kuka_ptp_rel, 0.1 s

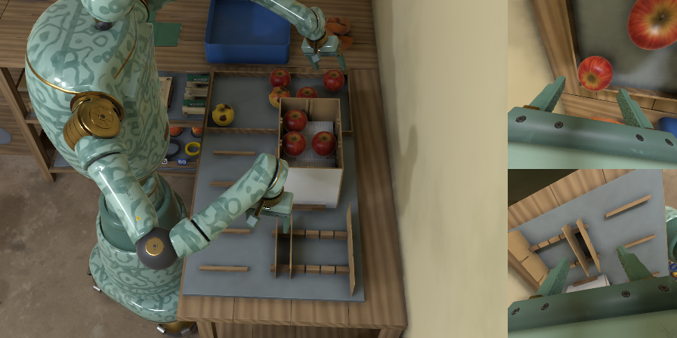R joints 56 53 -46 105 121 -135 10, 453 -320 206, -1 0 -100, -99 16 1, 78. L joints 80 43 -94 66 88 -65 122, 630 364 111, 36 7 -93, -90 30 -33, 84. Torso joints 378. Base. Camera 483 -1120 1454, -5 61 -79, 100 5 -2

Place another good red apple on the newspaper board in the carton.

R: PTP_REL {A1 0.05, A2 0.03, A3 -0.02, A4 0.03, A5 0.07, A6 -0.02, A7 0.04}
L: PTP_REL {A1 0.53, A2 -0.71, A3 -2.35, A4 -1.21, A5 0.63, A6 2.04, A7 -0.64}
